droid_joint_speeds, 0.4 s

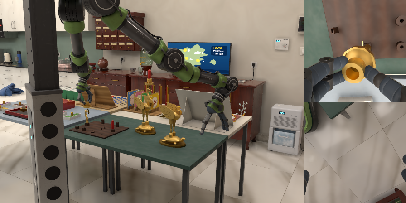R joints 4 46 29 -3 -115 -4, 629 -259 932, 0 0 -100, 100 0 0, 126, tips 0 -75 146, 12 74 147, -12 74 147. L joints 68 32 53 -20 -101 -54, 283 745 911, 24 6 -97, -93 -26 -25, 20, tips 0 19 144, 12 -18 146, -12 -18 146. Torso joints 768. Base. Camera -312 -1371 1377, 46 86 -21, 88 -47 1

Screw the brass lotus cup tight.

[0.00, 0.00, 0.00, 0.00, 0.00, 0.00, 0.00, 0.000, 0.000, 0.000, 0.000, 0.000, 0.000, 0.000, 0.000, 0.000, 0.00, -0.01, 0.01, -0.05, 0.07, -0.18, 0.96, 0.000, 0.000, 0.000, 0.000, 0.000, 0.000, 0.000, 0.000, 0.000, 0.000, 0.000, 0.000, 0.000]
